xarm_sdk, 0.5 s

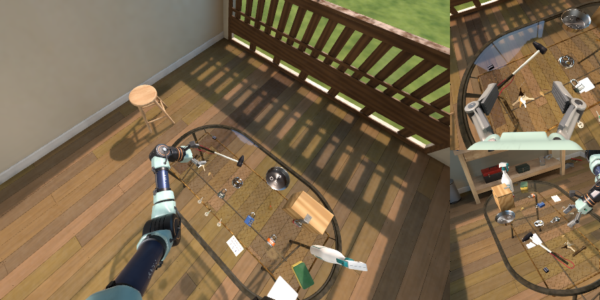R 285 381 199, 70 -10 -71, -14 -99 0, 96. Base. Camera 231 50 964, 21 34 -92, 85 -53 0
arm.set_servo_cartesian([285.4, 381.1, 198.9, 179.9, -45.1, -7.8])
arm.set_gripper_position(850)
base.move(0.0, 0.0, 0.0)

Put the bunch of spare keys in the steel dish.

arm.set_servo_cartesian([285.4, 380.9, 141.6, 179.9, -45.1, -7.8])
base.move(0.0, 0.1, 0.0)
